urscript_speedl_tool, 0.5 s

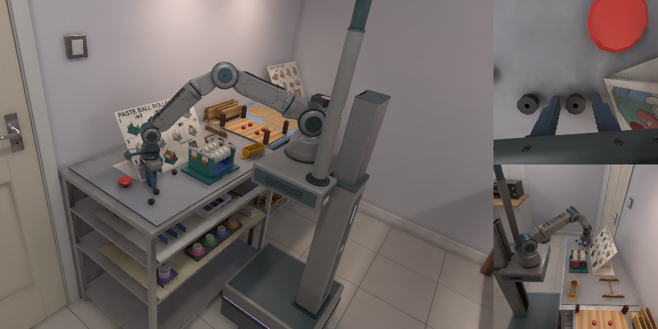R -301 777 1176, 0 100 0, -60 0 80, 41. Base. Camera 804, 6 48 88, 99 -12 0

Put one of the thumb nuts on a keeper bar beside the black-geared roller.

speedl(in_tool([0.000, 0.000, -0.005, 0.00, 0.00, 0.00]), a=5)
rq_move(252)
set_base([0.000, 0.000, 0.000])
